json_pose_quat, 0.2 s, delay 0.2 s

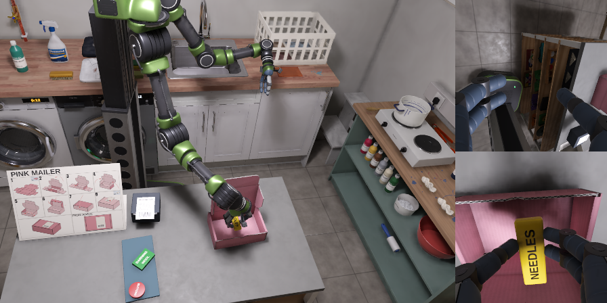R 457 -553 116, -2 9 -100, -96 -28 0, 27, tips 0 -23 145, 12 22 147, -12 22 146. L 613 212 250, 2 -44 -90, 14 -88 44, 60, tips 0 40 146, 12 -38 147, -12 -38 147. Base. Camera 306 -1389 1354, 6 71 -70, 100 0 9
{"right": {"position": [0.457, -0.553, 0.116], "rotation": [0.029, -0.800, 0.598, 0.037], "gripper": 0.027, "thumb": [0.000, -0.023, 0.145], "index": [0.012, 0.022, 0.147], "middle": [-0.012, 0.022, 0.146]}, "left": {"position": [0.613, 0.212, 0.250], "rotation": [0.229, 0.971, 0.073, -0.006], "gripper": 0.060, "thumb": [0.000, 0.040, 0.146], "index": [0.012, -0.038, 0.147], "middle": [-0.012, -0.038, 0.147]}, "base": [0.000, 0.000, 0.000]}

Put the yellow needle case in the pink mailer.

{"right": {"position": [0.434, -0.554, 0.079], "rotation": [0.036, -0.792, 0.608, 0.048], "gripper": 0.013, "thumb": [0.000, -0.015, 0.142], "index": [0.012, 0.015, 0.145], "middle": [-0.012, 0.015, 0.144]}, "left": {"index": [0.012, -0.037, 0.147]}}
